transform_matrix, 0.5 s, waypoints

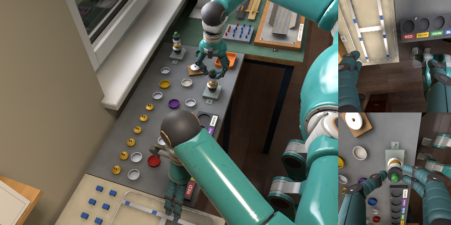R 473 9 112, 0 0 -100, -98 -22 0, 28, tips 0 -23 146, 12 22 147, -12 22 147. L 331 460 175, 0 0 -100, 0 -100 0, 126, tips 0 75 145, 12 -74 147, -12 -74 147. Base. Camera 154 717 834, 39 -51 -77, -86 -50 -11
right matrix: 0.220 -0.975 0.003 0.473 -0.975 -0.220 0.002 0.009 -0.001 -0.003 -1.000 0.112; gripper: 0.028; thumb: 0.000 -0.023 0.146; index: 0.012 0.022 0.147; middle: -0.012 0.022 0.147
left matrix: 1.000 -0.001 -0.001 0.331 -0.001 -1.000 0.000 0.460 -0.001 0.000 -1.000 0.175; gripper: 0.126; thumb: 0.000 0.075 0.145; index: 0.012 -0.074 0.147; middle: -0.012 -0.074 0.147
base: 0.000 0.000 0.000

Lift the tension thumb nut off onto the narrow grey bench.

right matrix: -0.768 -0.640 -0.001 0.473 -0.640 0.768 0.006 0.007 -0.003 0.005 -1.000 0.112; index: 0.012 0.023 0.147
left matrix: 1.000 -0.001 0.000 0.331 -0.001 -1.000 0.000 0.460 0.000 0.000 -1.000 0.175
